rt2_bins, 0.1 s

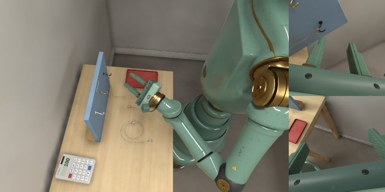R 398 -474 1138, 60 48 -64, 60 -80 -3, 110. L 453 109 1028, 86 -51 4, -38 -58 72, 40. Camera 361 545 1710, 3 -48 -88, -99 -14 4

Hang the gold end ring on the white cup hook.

0 128 128 128 128 128 128 0 130 122 123 139 128 136 163
